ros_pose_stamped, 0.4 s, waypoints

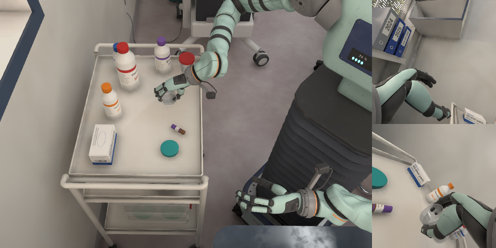R 379 -456 875, 15 -27 -95, 79 -55 28, 36, tips 13 15 104, 18 62 105, 4 65 105. L 498 -41 1010, 17 -96 -24, -93 -7 -37, 61, tips 13 -2 105, 18 -76 106, 4 -76 105. Camera 820 82 1711, -40 -41 -82, -72 70 0
right_pose: {position: {x: 0.3795, y: -0.4564, z: 0.8748}, orientation: {x: 0.879, y: 0.450, z: 0.005, w: 0.157}}
right_gripper: {position: 0.0358}
right_thumb: {thumb_x: 0.0130, thumb_y: 0.0152, thumb_z: 0.1043}
right_index: {index_x: 0.0182, index_y: 0.0620, index_z: 0.1050}
right_middle: {middle_x: 0.0036, middle_y: 0.0652, middle_z: 0.1048}
left_pose: {position: {x: 0.4975, y: -0.0409, z: 1.0104}, orientation: {x: 0.492, y: -0.616, z: 0.539, w: 0.297}}
left_gripper: {position: 0.0607}
left_thumb: {thumb_x: 0.0127, thumb_y: -0.0025, thumb_z: 0.1046}
left_index: {index_x: 0.0179, index_y: -0.0758, index_z: 0.1058}
left_middle: {middle_x: 0.0039, middle_y: -0.0757, middle_z: 0.1054}

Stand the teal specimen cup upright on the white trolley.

right_pose: {position: {x: 0.3631, y: -0.4659, z: 0.8722}, orientation: {x: 0.918, y: 0.325, z: 0.210, w: 0.082}}
right_gripper: {position: 0.0215}
right_thumb: {thumb_x: 0.0159, thumb_y: 0.0444, thumb_z: 0.0952}
right_index: {index_x: 0.0174, index_y: 0.0437, index_z: 0.1001}
right_middle: {middle_x: 0.0036, middle_y: 0.0547, middle_z: 0.1022}
left_pose: {position: {x: 0.4977, y: -0.0406, z: 1.0105}, orientation: {x: 0.492, y: -0.616, z: 0.539, w: 0.296}}
left_gripper: {position: 0.0613}
left_thumb: {thumb_x: 0.0118, thumb_y: -0.0030, thumb_z: 0.1045}
left_index: {index_x: 0.0179, index_y: -0.0760, index_z: 0.1058}
left_middle: {middle_x: 0.0039, middle_y: -0.0759, middle_z: 0.1054}
